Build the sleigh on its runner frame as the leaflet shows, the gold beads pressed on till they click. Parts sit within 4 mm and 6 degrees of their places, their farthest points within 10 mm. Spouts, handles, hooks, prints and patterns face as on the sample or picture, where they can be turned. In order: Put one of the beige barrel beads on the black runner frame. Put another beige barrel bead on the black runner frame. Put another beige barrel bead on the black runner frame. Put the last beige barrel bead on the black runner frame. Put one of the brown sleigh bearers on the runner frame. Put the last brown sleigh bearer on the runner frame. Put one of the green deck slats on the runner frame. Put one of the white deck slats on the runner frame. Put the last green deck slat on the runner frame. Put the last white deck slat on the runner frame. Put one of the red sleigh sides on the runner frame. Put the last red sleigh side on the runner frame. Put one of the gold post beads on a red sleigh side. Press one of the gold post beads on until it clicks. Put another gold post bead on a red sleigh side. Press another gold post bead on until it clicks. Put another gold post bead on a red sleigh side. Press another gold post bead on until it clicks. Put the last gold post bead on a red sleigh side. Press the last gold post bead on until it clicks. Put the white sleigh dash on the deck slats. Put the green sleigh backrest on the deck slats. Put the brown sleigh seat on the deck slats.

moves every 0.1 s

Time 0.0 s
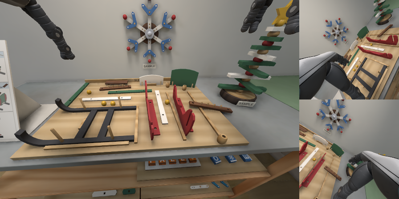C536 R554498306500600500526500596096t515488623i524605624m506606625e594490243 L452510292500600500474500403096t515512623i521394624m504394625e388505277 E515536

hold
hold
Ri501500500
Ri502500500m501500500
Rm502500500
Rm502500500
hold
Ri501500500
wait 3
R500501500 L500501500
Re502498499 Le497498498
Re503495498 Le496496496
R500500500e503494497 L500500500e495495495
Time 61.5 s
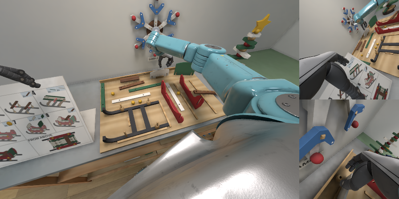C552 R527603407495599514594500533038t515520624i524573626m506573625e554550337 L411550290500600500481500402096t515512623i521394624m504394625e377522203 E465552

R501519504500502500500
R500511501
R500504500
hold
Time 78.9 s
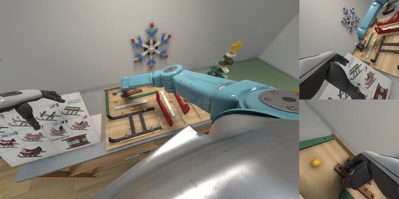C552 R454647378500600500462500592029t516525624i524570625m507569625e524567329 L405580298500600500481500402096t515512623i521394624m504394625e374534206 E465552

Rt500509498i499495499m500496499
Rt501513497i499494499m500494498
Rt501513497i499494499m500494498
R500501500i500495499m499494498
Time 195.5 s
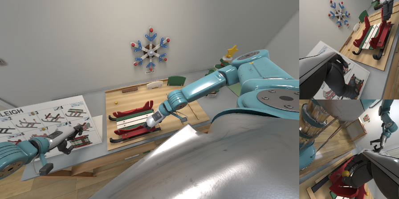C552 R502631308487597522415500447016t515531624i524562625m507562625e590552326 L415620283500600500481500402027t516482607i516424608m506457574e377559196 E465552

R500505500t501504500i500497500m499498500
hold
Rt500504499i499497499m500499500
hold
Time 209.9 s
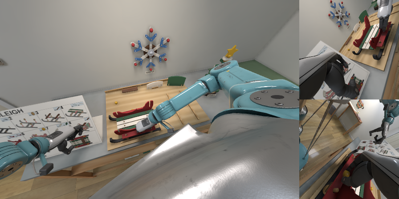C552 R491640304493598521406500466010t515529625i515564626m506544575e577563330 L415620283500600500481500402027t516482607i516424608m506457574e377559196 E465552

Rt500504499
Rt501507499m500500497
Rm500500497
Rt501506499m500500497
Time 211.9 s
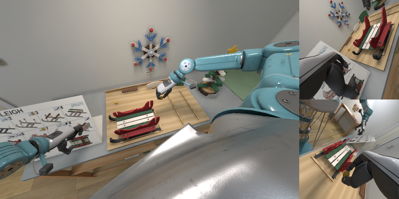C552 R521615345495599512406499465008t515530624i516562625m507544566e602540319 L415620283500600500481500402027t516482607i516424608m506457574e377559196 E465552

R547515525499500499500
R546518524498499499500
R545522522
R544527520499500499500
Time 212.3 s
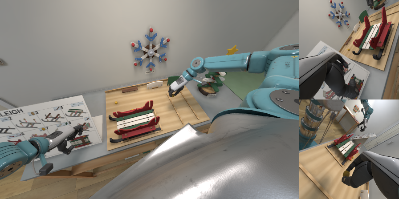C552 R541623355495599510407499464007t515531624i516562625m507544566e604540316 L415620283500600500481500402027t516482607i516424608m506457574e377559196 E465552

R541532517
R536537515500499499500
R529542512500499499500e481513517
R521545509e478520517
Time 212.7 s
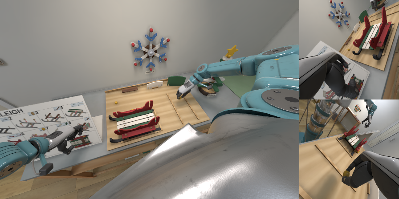C552 R557639361496600508407499464007t515531624i516562625m507544566e599545320 L415620283500600500481500402027t516482607i516424608m506457574e377559196 E465552

R512538507e482524511
R507530501500500499500e488522505
R503516500
hold
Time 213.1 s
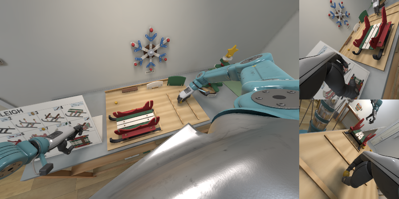C552 R560651363496600508407499464007t515531624i516562625m507544566e594553323 L415620283500600500481500402027t516482607i516424608m506457574e377559196 E465552

R499500501
hold
hold
R500500500
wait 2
R500501500
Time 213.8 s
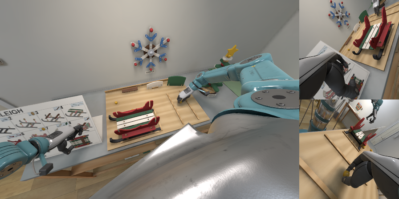C552 R560651363497600508407500464007t515531624i516562625m507544566e594553323 L415620283500600500481500402027t516482607i516424608m506457574e377559196 E465552

R500503500
R500504500
R500504500
R500504500e500505498
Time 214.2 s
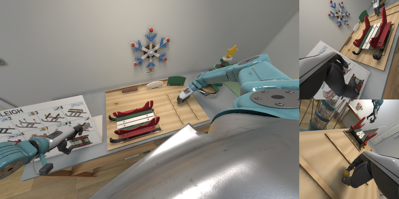C552 R560653363497600508407500464007t515531624i516562625m507544566e593554324 L415620283500600500481500402027t516482607i516424608m506457574e377559196 E465552

Rt501505498i500497499
R500500500
hold
hold
hold
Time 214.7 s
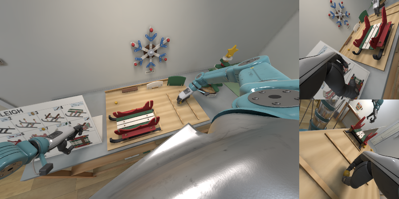C552 R560653363497600508407500464007t515531623i515563625m507544566e593555323 L415620283500600500481500402027t516482607i516424608m506457574e377559196 E465552

hold
hold
Rt500503500
Rt500501500i500499500
Rt500499500i500501500
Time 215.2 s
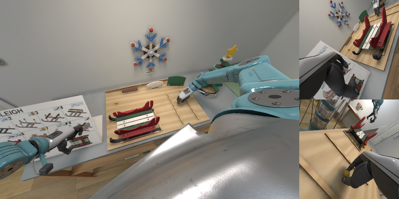C552 R560653363497600508407500464008t515530624i515563625m507544566e593555323 L415620283500600500481500402027t516482607i516424608m506457574e377559196 E465552

Ri500502500
Rt500498500i500502500
Rt500498500i500503500
Rt500494500i500506500m500500502
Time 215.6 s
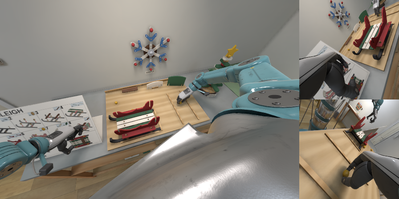C552 R560653363497600508407500464012t515528624i515566625m507544566e593555323 L415620283500600500481500402027t516482607i516424608m506457574e377559196 E465552

Rt500494500i500506500m500499503
Rm500498504
Rt500497500i500502500m500500505
Rm500501505
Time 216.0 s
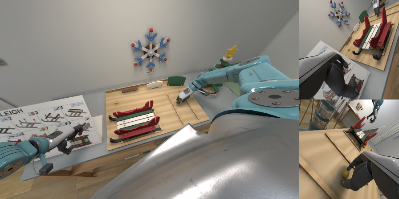C552 R560653363497600508407500464019t515523624i515571625m507543572e593555323 L415620283500600500481500402027t516482607i516424608m506457574e377559196 E465552

Rt500499501
hold
hold
R501499500
R501497500
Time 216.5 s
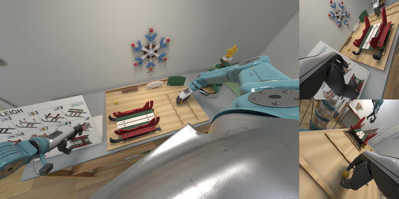C552 R560653363497600508407500464021t515522625i515572625m507544574e593555323 L415620283500600500481500402027t516482607i516424608m506457574e377559196 E465552

R500495500
R500492500
R500490500
R499489500
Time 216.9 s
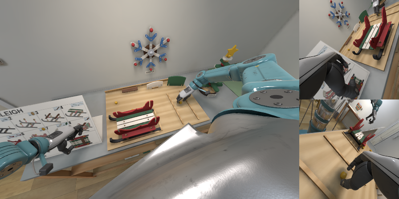C552 R560649363497600508407500464021t515522625i515572625m507544574e595553322 L415620283500600500481500402027t516482607i516424608m506457574e377559196 E465552

R500490500
R500494500
R500498500
hold
hold
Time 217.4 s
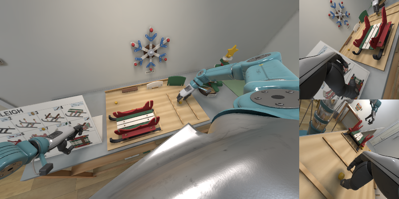C552 R560647363497600508407500464021t515522625i515572625m507544574e596551322 L415620283500600500481500402027t516482607i516424608m506457574e377559196 E465552

R500500501496506499500
R500500501493512498500
R500500502491515497500
R500500502490517497500
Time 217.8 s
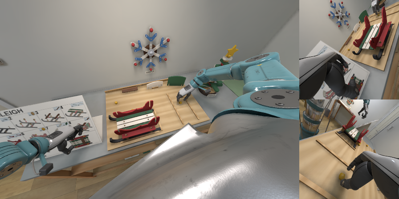C552 R560647363500600498402500481021t515522625i515572625m507544574e596551322 L415620283500600500481500402027t516482607i516424608m506457574e377559196 E465552

R500500502490517498500
R500500502490516499500e500508498
R500500502490516500500
R501501501490517501500
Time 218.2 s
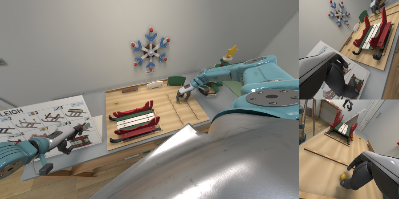C552 R560647363499598483400500505021t515522625i515572625m507544574e595554322 L415620283500600500481500402027t516482607i516424608m506457574e377559196 E465552

R501500502491517501500e502507496
R501500502491516501500
R502501502491516502500e502510495
R501501502490516503500
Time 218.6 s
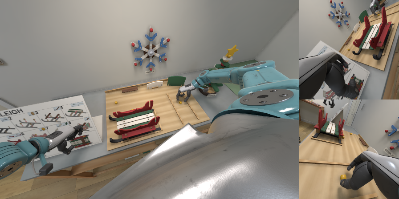C552 R560647364492596472404500527021t515522625i515572625m507544574e596557320 L415620283500600500481500402027t516482607i516424608m506457574e377559196 E465552

R502501501490517503500e502510494
R501500502491517504500
R502501501492516505500e503509493
R502501501492516505500
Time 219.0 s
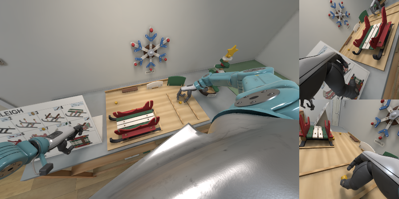C552 R561647364476589462415500552021t515522625i515572625m507544574e596561318 L415620283500600500481500402027t516482607i516424608m506457574e377559196 E465552

R502501500492516505500e505509491
R502500501492517506500
R503501500492517507500e506509489
R502501500493516507500
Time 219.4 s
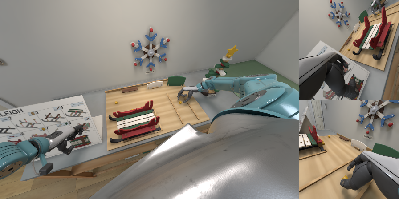C552 R561647364458581459430500572021t515522625i515572625m507544574e599564314 L415620283500600500481500402027t516482607i516424608m506457574e377559196 E465552

R502502500494516507500e507509487
R502501500494516508500
R502501499494515508500
R502501500496513506500
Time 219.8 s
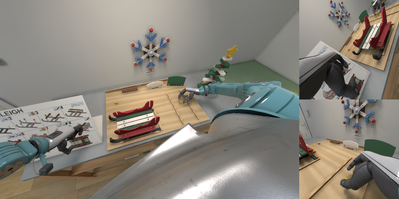C552 R561647364441572464448500586021t515522625i515572625m507544574e601568309 L415620283500600500481500402027t516482607i516424608m506457574e377559196 E465552

R501501500498508503500
hold
hold
hold
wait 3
